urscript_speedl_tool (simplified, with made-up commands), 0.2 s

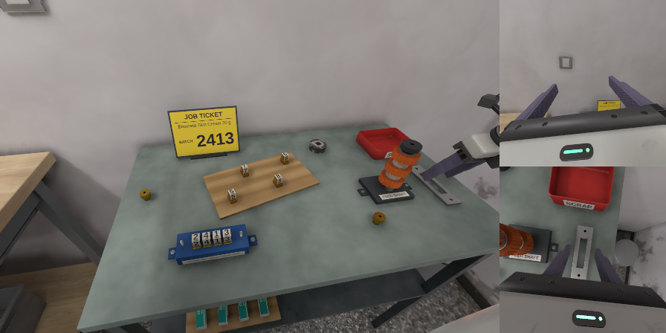R 522 412 436, -6 93 36, 99 0 17, 60. L -386 -8 212, -2 7 100, 97 -22 3, 128. Base. Head -20 41. Camera 453, 0 66 75, 100 0 0

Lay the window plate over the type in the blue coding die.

right: speedl(in_tool([-0.005, 0.001, 0.015, 0.00, 0.00, 0.00]), a=5)
right: rq_move(135)
left: speedl(in_tool([0.000, 0.000, 0.000, 0.00, 0.00, 0.00]), a=5)
left: rq_move(0)
set_base([0.000, 0.000, 0.00])
set_head([0.00, 0.00])
